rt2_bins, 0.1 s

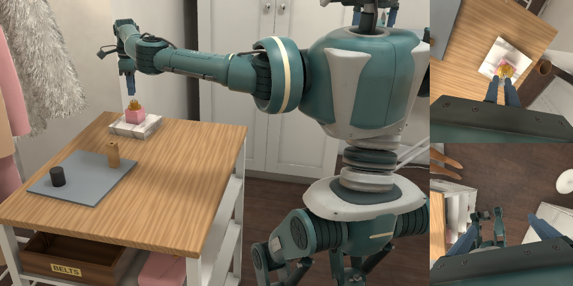R 348 -230 352, 0 0 -100, 0 -100 0, 110. L 529 531 151, -1 0 -100, 97 -24 -1, 14. Base. Camera -842 573 700, 85 -21 -49, -24 -97 0

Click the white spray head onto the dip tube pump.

0 128 128 128 128 128 128 0 129 128 128 128 128 128 255 128 128 128
